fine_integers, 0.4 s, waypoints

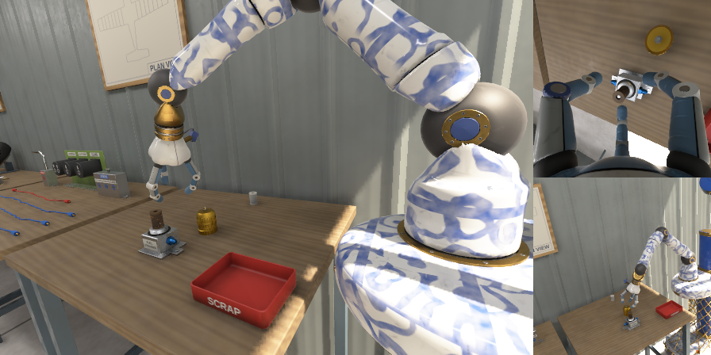R 653 29 1004, 38 -16 -91, -84 34 -42, 65, tips 0 -40 147, 35 21 146, -35 20 147. Base. Camera 131 444 1171, 48 -84 -25, -87 -48 -8
65255,2854,100428,-15966,23752,-5237,6507,0,-4016,14695,3501,2065,14618,-3531,2043,14668,0,0,0

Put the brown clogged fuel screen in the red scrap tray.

66613,6974,100510,-14263,22775,-7620,6518,0,-4016,14624,3527,2091,14622,-3509,1990,14681,-1,-2,-2
